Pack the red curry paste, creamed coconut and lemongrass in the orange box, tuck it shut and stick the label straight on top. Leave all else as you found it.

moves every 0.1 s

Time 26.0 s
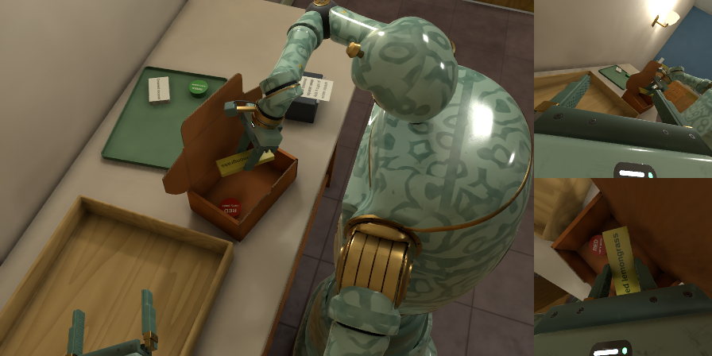C555 R492742434462591484461500592040e539699510 L443701332485507599594471517110e520718272

R501523499
R500531499
R501536499
R501535499
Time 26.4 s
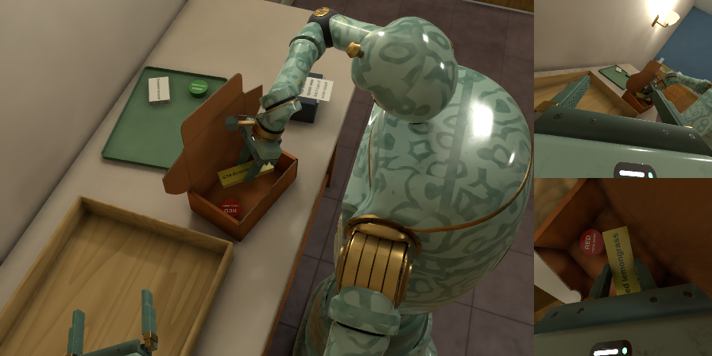C555 R492755434463591484461500592040e541706509 L443701332485507599594471517110e520718272

R501528499500500500500
R501521500
R500513500
R500507500500500500513
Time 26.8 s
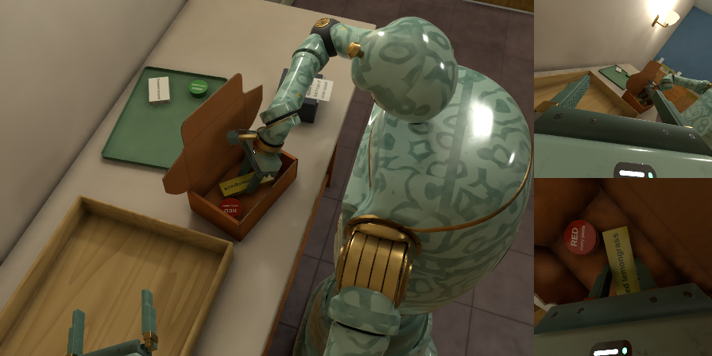C555 R492765433463591484461500592040e543712508 L443701332485507599594471517110e520718272

R501502500
hold
hold
hold
hold
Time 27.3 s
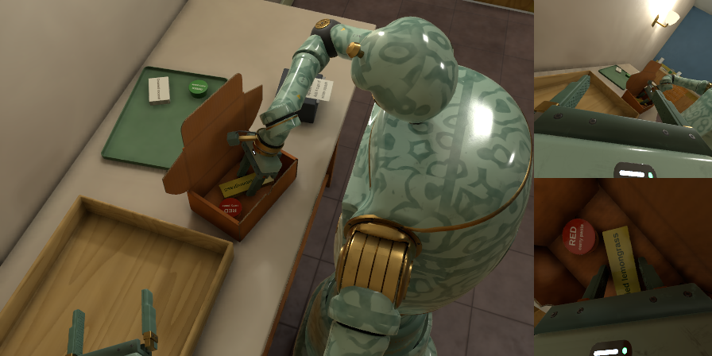C555 R492765433463591484461500592053e543712508 L443701332485507599594471517110e520718272

R500493500
R500484500
R500470500
R501459500
